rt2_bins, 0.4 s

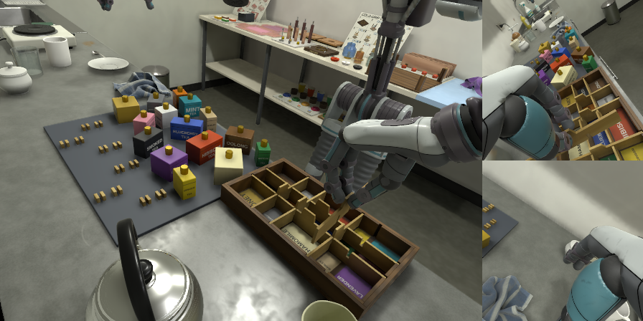R 591 -572 1163, 0 0 -100, 100 0 0, 119, tips 21 -14 152, 30 130 154, 6 130 155. L 641 329 1044, 3 -10 -99, -10 99 -10, 0, tips 21 -47 153, 34 -67 154, 9 -68 154. Base. Camera 1030 478 1339, -57 -59 -56, -76 64 10

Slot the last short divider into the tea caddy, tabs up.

0 128 128 128 128 128 128 0 128 128 128 128 128 128 128 128 128 115 152 105 127 127 113 255 128 128 128 128 128 128 128 128 128 128 128 128
